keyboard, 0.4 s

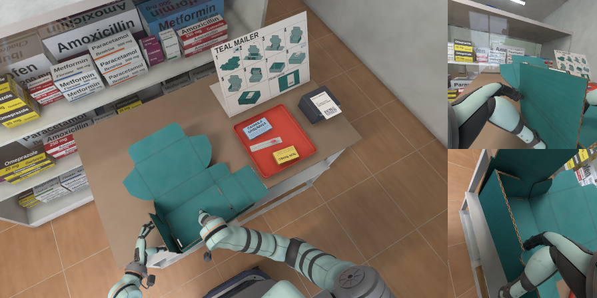R -36 973 165, 36 93 4, -72 25 64, 81, tips 13 -7 103, 18 84 105, 3 90 105. L -208 939 121, 64 57 51, 52 17 -84, 81, tips 13 10 103, 17 -82 106, 4 -90 105. Base. Camera 1719, 0 91 42, 100 0 0

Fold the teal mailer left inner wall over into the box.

R> x14 L> a16 f6 w33 k12 q4 l10 index 1 2 0
